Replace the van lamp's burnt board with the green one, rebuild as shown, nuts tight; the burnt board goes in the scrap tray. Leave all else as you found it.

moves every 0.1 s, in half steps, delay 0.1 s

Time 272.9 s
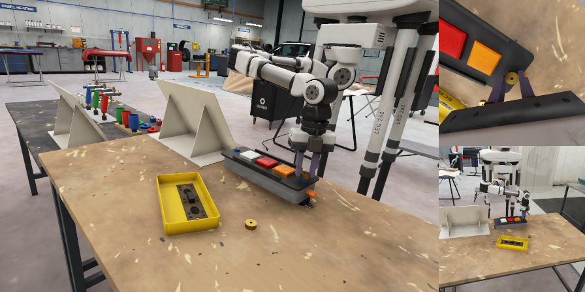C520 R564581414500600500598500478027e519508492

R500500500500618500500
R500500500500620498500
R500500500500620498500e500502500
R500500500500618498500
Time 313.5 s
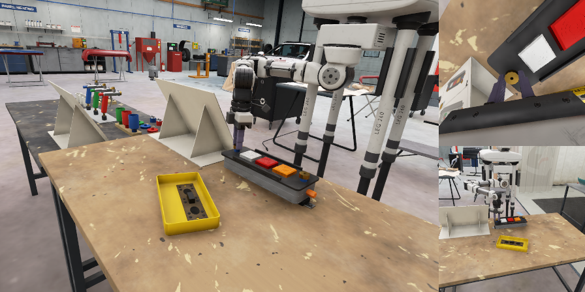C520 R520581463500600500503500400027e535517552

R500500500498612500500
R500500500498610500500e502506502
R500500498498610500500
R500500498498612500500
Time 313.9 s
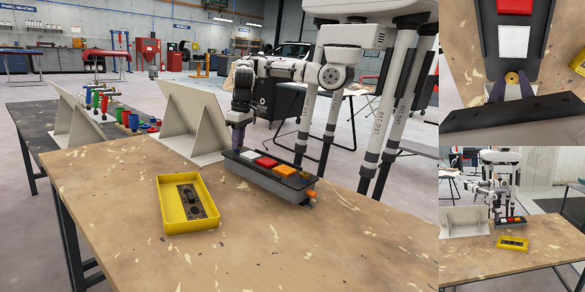C520 R520581463500600500429500429027e535518553

R500500498498612500500e500508498
R500500498498612500500
R500500498498610500500e502512502
R500500498498610500500
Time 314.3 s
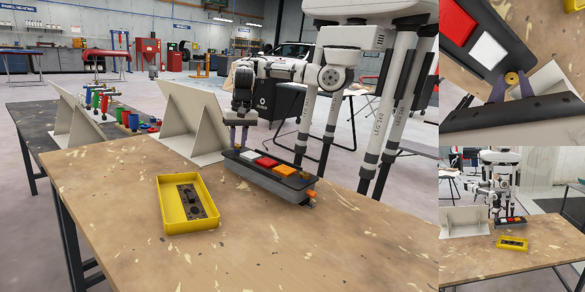C520 R520581463500600500400500503027e536519553

R500500498498612500500
R500500498500612500500
R500500498500594500500
R500500498500552500500
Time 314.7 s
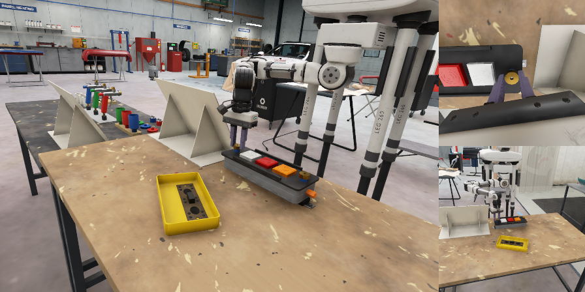C520 R520581463500600500430500572027e536520553

hold
R500500498498502500500
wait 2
R500500498500500500510
R500500498500500500509
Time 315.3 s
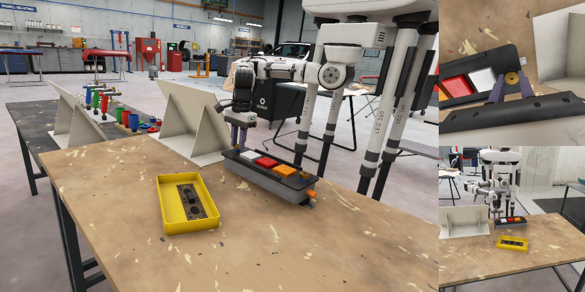C520 R520581463500600500436500577027e536520552

hold
hold
hold
hold
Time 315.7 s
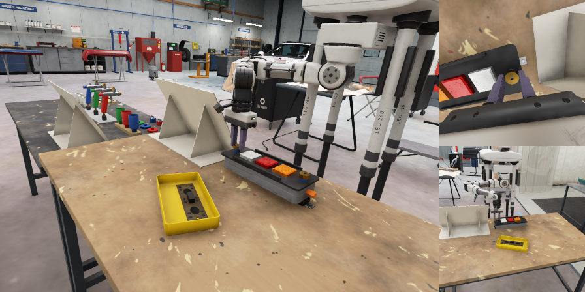C520 R520581463500600500436500577036e535520552

R500500502500482500500
R500500502500440500500e502506504
R500500500500404500500
R500500500500392500500
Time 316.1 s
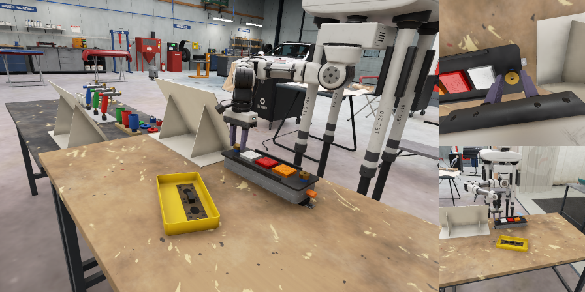C520 R520581463500600500417500556036e536521553

R500500500500390500500
R500500500500388500500
R498500500500388500500e500500500
R498500500500390500500
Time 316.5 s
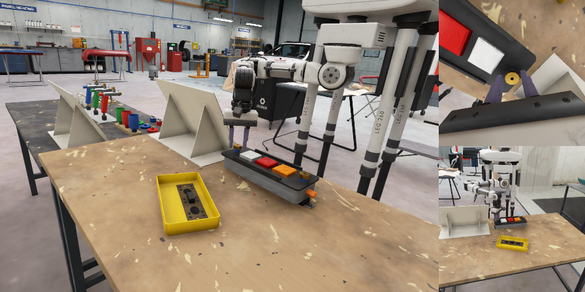C520 R520581463500600500402500478036e535519552

R500500500500390500500
R500500500500388500500
R500500500500388500500
R500500500500390500500e500500500
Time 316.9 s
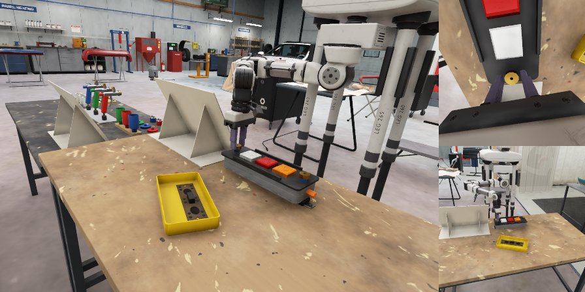C520 R520581463500600500449500414036e535517552

R502500500500390500500
R500500500500390500500
R500500500500388502500
R500500500500388500500
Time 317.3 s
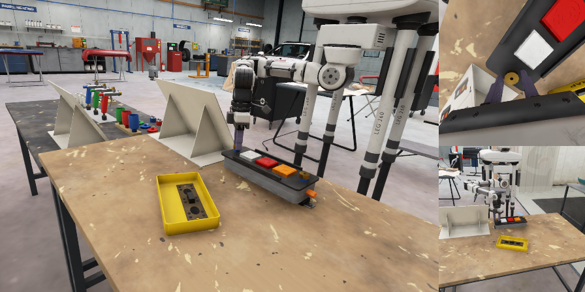C520 R520581463500600500527500404036e536517553

R500500500500390500500e500502500
R500500500500390500500
R500500500500406502485
R500500500500448502500
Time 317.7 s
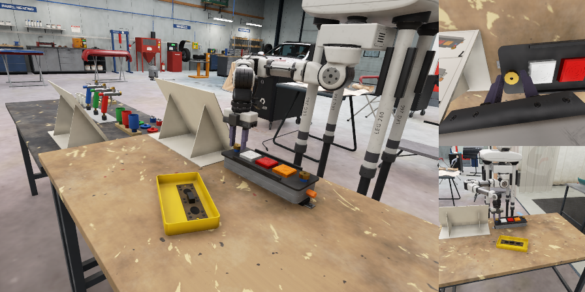C520 R520581463500600500588500452036e536516553

R500500500502484500500
hold
R500500500500500500500
hold
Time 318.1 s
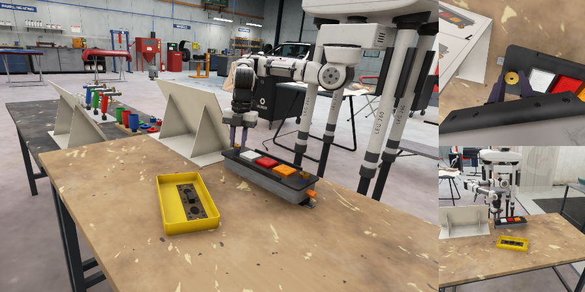C520 R520581463500600500594500465028e535516552

R500500500500516500493
R500500500500558500504
R500500500500594500500
R500500500500610500500e500512504
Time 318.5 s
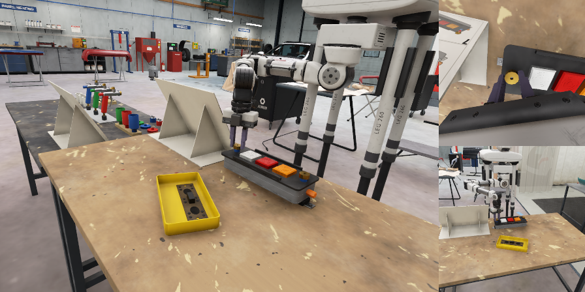C520 R520581463500600500581500441027e535516552

R500500500498612500500
R500500500498610500500
R500500500498610500500
R500500500498612498500
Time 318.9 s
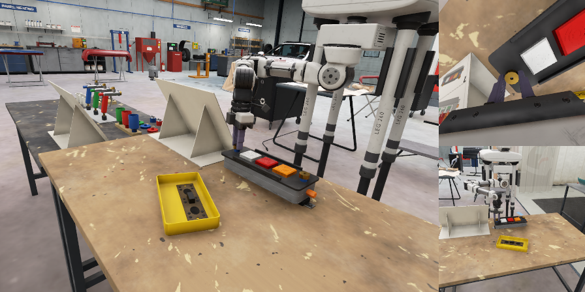C520 R520581463500600500513500401027e535517552

R500500500498612498500
R500500498498612500500
R500500498498610500500e502510504
R500500498498610500500
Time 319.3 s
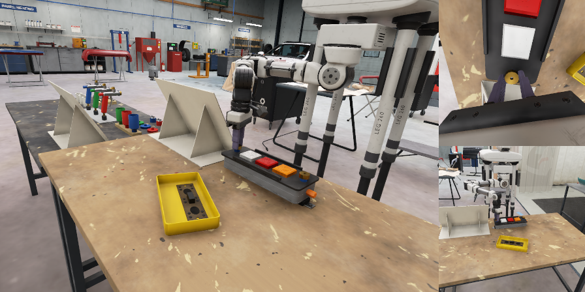C520 R520581463500600500437500423027e535518552

R500500498498612500500
R500500498500612500500
R500500498500610500500e500508502
R500500498498610500500
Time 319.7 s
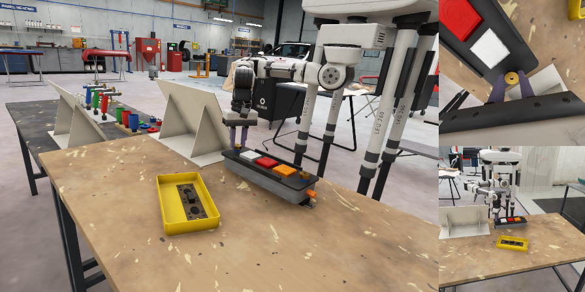C520 R520581463500600500400500493027e536519553

R500500498498612500500
R500500498500612500500e500512500
R500500498500594500500
R500500498500552500500
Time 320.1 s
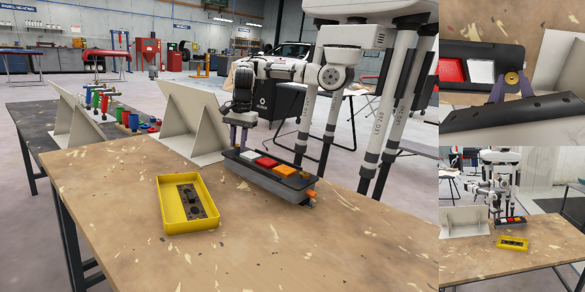C520 R520581463500600500426500567027e536521553

hold
hold
R498500498500500500510
R498500498500500500509
hold
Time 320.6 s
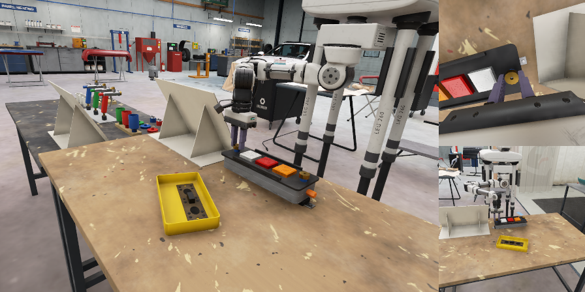C520 R520581463501600500436500577027e536521552

hold
R500502500500496500500
R502500502500462502500
R500500502500420502500
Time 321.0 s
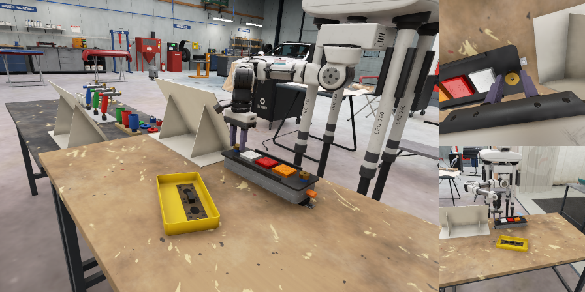C520 R520581463500600500433500575036e536521552

R500500500500396500500
R500500500500390500500
R500500500500388500500e500500498
R500500500500388500500
